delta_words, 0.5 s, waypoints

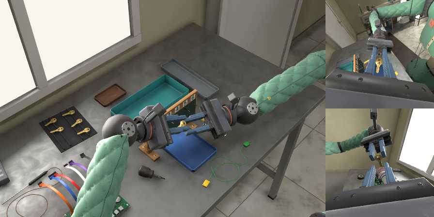R 64 838 751, -90 -12 -42, -35 -38 86, 26. L 50 803 732, 78 39 49, 30 45 -84, 21. Base. Camera 1093, -1 71 70, 100 1 0

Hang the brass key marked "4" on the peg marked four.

R left 22 up 3 near 9 tipaway 0 L left 1 tipaway 0 close 21 B500500500
